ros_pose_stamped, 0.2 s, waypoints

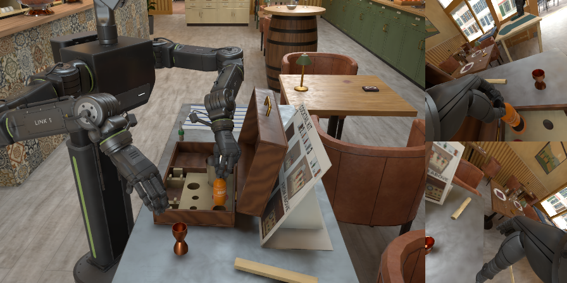R 574 -395 255, 0 0 -100, 100 0 0, 81, tips 13 -10 103, 18 89 104, 3 90 105, -11 90 102, -24 88 86. L 567 -106 163, -7 -20 -98, -86 52 -4, 11, tips 13 -26 105, 20 -48 106, 6 -50 105, -8 -36 47, -18 -35 42. Base. Camera 1035 -824 694, -50 74 -45, 83 56 -1
right_pose: {position: {x: 0.5743, y: -0.3951, z: 0.2554}, orientation: {x: -0.707, y: -0.707, z: 0.001, w: 0.001}}
right_gripper: {position: 0.0806}
right_thumb: {thumb_x: 0.0125, thumb_y: -0.0103, thumb_z: 0.1033}
right_index: {index_x: 0.0177, index_y: 0.0890, index_z: 0.1043}
right_middle: {middle_x: 0.0033, middle_y: 0.0896, middle_z: 0.1053}
right_ring: {ring_x: -0.0106, ring_y: 0.0899, ring_z: 0.1022}
right_little: {little_x: -0.0237, little_y: 0.0878, little_z: 0.0858}
left_pose: {position: {x: 0.5669, y: -0.1064, z: 0.1627}, orientation: {x: 0.487, y: -0.867, z: 0.071, w: 0.083}}
left_gripper: {position: 0.0110}
left_thumb: {thumb_x: 0.0126, thumb_y: -0.0256, thumb_z: 0.1046}
left_index: {index_x: 0.0203, index_y: -0.0480, index_z: 0.1057}
left_middle: {middle_x: 0.0061, middle_y: -0.0503, middle_z: 0.1049}
left_ring: {ring_x: -0.0084, ring_y: -0.0360, ring_z: 0.0465}
left_little: {little_x: -0.0182, little_y: -0.0349, little_z: 0.0425}
base: {forward: 0.0000, left: 0.0000, turn_left: 0.000}

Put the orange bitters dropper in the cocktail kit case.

right_pose: {position: {x: 0.5741, y: -0.3947, z: 0.2557}, orientation: {x: -0.707, y: -0.707, z: 0.001, w: 0.001}}
left_pose: {position: {x: 0.5671, y: -0.1069, z: 0.1584}, orientation: {x: 0.488, y: -0.867, z: 0.064, w: 0.082}}
left_gripper: {position: 0.0000}
left_thumb: {thumb_x: 0.0164, thumb_y: -0.0481, thumb_z: 0.0961}
left_index: {index_x: 0.0177, index_y: -0.0367, index_z: 0.1011}
left_middle: {middle_x: 0.0051, middle_y: -0.0411, middle_z: 0.1007}
left_ring: {ring_x: -0.0085, ring_y: -0.0362, ring_z: 0.0462}
left_little: {little_x: -0.0179, little_y: -0.0349, little_z: 0.0425}
base: {forward: 0.0000, left: -0.0001, turn_left: 0.000}
